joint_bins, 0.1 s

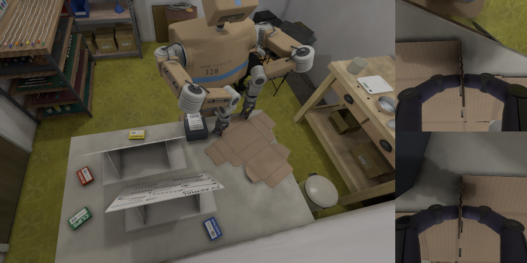R joints 100 6 -110 107 -69 3 89, 321 -96 30, 0 0 -100, -18 98 0, 0, tips 0 -8 129, 0 6 130. L joints 103 4 -113 123 -68 -7 127, 285 110 30, 10 2 -99, -18 98 0, 0, tips 0 9 129, 0 -6 130. Torso joints 509. Base. Camera 757 -509 973, -44 27 -85, 44 90 6

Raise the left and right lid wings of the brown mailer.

127 127 129 129 126 127 137 1 128 128 128 128 128 128 129 131 127 125 129 129 114 0 128 128 128 128 128 128 128 128 128 128
